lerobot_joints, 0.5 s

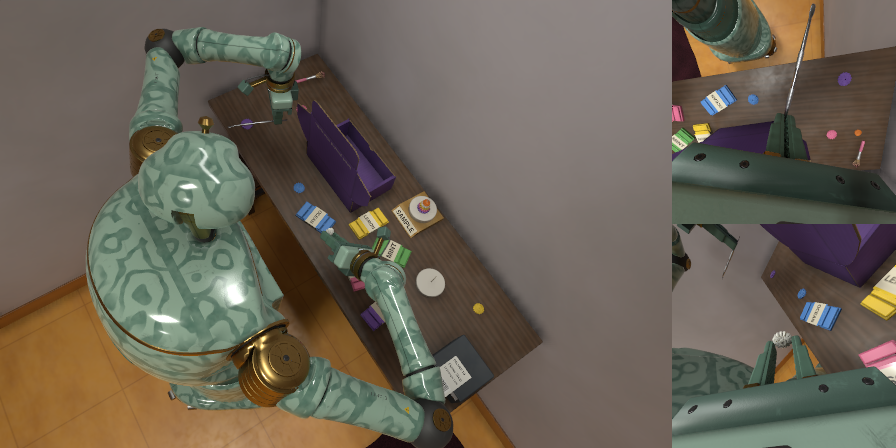R joints 72 51 -85 127 111 -38 15, 348 -13 153, -10 87 -49, 73 -27 -62, 23. L joints 82 69 -61 121 148 -135 -98, 389 319 212, -10 -4 -99, 35 93 -7, 3. Torso joints 296. Base. Camera 62 -337 1200, 28 30 -91, 84 -53 8
{"right_j1.pos": 72.4, "right_j2.pos": 51.1, "right_j3.pos": -85.3, "right_j4.pos": 127.1, "right_j5.pos": 111.5, "right_j6.pos": -38.0, "right_j7.pos": 14.9, "right_grip.pos": 21, "left_j1.pos": 81.6, "left_j2.pos": 68.9, "left_j3.pos": -60.7, "left_j4.pos": 121.0, "left_j5.pos": 147.7, "left_j6.pos": -135.0, "left_j7.pos": -98.0, "left_grip.pos": 2, "t1.pos": 296.0, "forward.pos": 0.0, "left.pos": 0.0, "turn_left.pos": 0.0}

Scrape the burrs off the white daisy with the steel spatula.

{"right_j1.pos": 72.5, "right_j2.pos": 51.0, "right_j3.pos": -85.3, "right_j4.pos": 127.1, "right_j5.pos": 111.4, "right_j6.pos": -38.1, "right_j7.pos": 15.0, "right_grip.pos": 16, "left_j1.pos": 73.8, "left_j2.pos": 73.4, "left_j3.pos": -57.8, "left_j4.pos": 101.1, "left_j5.pos": 131.3, "left_j6.pos": -130.9, "left_j7.pos": -107.4, "left_grip.pos": 0, "t1.pos": 296.0, "forward.pos": 0.0, "left.pos": 0.0, "turn_left.pos": 0.0}
